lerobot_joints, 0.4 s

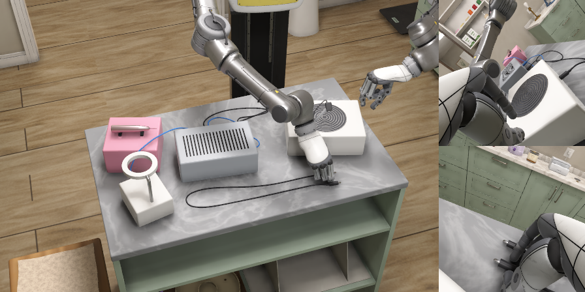R joints 83 18 -90 45 -102 35 -128, 792 88 4, -1 26 -97, 99 12 2, 7, tips 17 34 122, 18 68 124, 7 47 80, -11 44 71. L joints 52 68 -44 99 126 -56 -67, 640 234 139, 19 -34 -92, 3 94 -34, 7, tips 16 -34 135, 17 -67 135, 7 -47 80, -11 -43 71. Torso joints 709. Base. Camera 2025 -300 1338, -72 4 -69, 8 100 -3
{"right_j1.pos": 82.7, "right_j2.pos": 18.3, "right_j3.pos": -90.1, "right_j4.pos": 45.3, "right_j5.pos": -101.8, "right_j6.pos": 34.6, "right_j7.pos": -127.8, "right_grip.pos": 6, "right_thumb_x.pos": 17.0, "right_thumb_y.pos": 34.4, "right_thumb_z.pos": 121.8, "right_index_x.pos": 18.3, "right_index_y.pos": 67.7, "right_index_z.pos": 123.7, "right_middle_x.pos": 6.7, "right_middle_y.pos": 46.7, "right_middle_z.pos": 80.3, "right_ring_x.pos": -10.6, "right_ring_y.pos": 43.8, "right_ring_z.pos": 71.4, "left_j1.pos": 52.2, "left_j2.pos": 68.4, "left_j3.pos": -44.0, "left_j4.pos": 99.3, "left_j5.pos": 126.4, "left_j6.pos": -55.8, "left_j7.pos": -66.9, "left_grip.pos": 7, "left_thumb_x.pos": 15.8, "left_thumb_y.pos": -34.0, "left_thumb_z.pos": 134.6, "left_index_x.pos": 16.7, "left_index_y.pos": -67.0, "left_index_z.pos": 135.2, "left_middle_x.pos": 6.9, "left_middle_y.pos": -47.1, "left_middle_z.pos": 80.2, "left_ring_x.pos": -10.8, "left_ring_y.pos": -43.3, "left_ring_z.pos": 71.2, "t1.pos": 709.2, "forward.pos": 0.0, "left.pos": 0.0, "turn_left.pos": 0.0}

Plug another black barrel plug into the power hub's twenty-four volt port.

{"right_j1.pos": 82.1, "right_j2.pos": 17.8, "right_j3.pos": -89.8, "right_j4.pos": 44.3, "right_j5.pos": -101.3, "right_j6.pos": 34.1, "right_j7.pos": -128.7, "right_grip.pos": 7, "right_thumb_x.pos": 17.1, "right_thumb_y.pos": 33.8, "right_thumb_z.pos": 121.6, "right_index_x.pos": 18.3, "right_index_y.pos": 66.8, "right_index_z.pos": 124.0, "right_middle_x.pos": 6.6, "right_middle_y.pos": 46.7, "right_middle_z.pos": 80.4, "right_ring_x.pos": -10.6, "right_ring_y.pos": 43.8, "right_ring_z.pos": 71.4, "left_j1.pos": 52.2, "left_j2.pos": 68.3, "left_j3.pos": -44.0, "left_j4.pos": 99.1, "left_j5.pos": 126.4, "left_j6.pos": -55.9, "left_j7.pos": -67.0, "left_grip.pos": 7, "left_thumb_x.pos": 16.1, "left_thumb_y.pos": -33.8, "left_thumb_z.pos": 134.8, "left_index_x.pos": 16.8, "left_index_y.pos": -68.0, "left_index_z.pos": 135.7, "left_middle_x.pos": 6.8, "left_middle_y.pos": -47.0, "left_middle_z.pos": 80.2, "left_ring_x.pos": -10.8, "left_ring_y.pos": -43.9, "left_ring_z.pos": 71.1, "t1.pos": 709.1, "forward.pos": 0.1, "left.pos": -0.1, "turn_left.pos": 0.0}
